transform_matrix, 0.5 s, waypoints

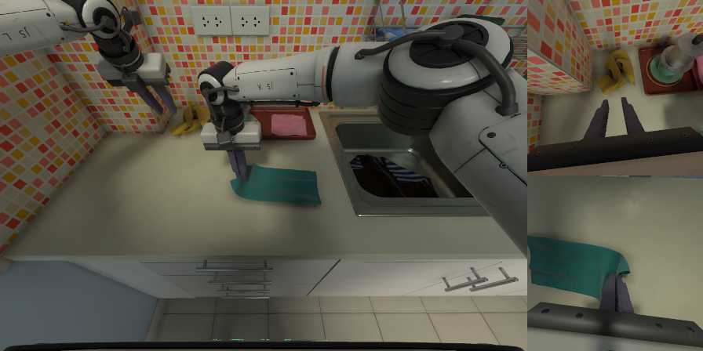R 501 62 22, 0 -7 -100, 7 99 -7, 2. L 663 287 139, 43 2 -90, 5 -100 0, 30. Base. Head 0 49. Camera 148 0 428, 66 0 -75, 0 -100 0
right matrix: -0.997 0.073 -0.003 0.501 0.073 0.995 -0.071 0.062 -0.002 -0.071 -0.997 0.022; gripper: 0.002
left matrix: 0.903 0.053 0.426 0.663 0.048 -0.999 0.022 0.287 0.427 0.001 -0.904 0.139; gripper: 0.030
base: 0.000 0.000 0.000
head: 0.001 0.849

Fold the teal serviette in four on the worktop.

right matrix: -0.997 0.076 0.001 0.500 0.076 0.997 0.035 0.038 0.002 0.035 -0.999 0.064; gripper: 0.003
left matrix: 0.903 0.053 0.427 0.663 0.048 -0.999 0.022 0.287 0.427 0.001 -0.904 0.139
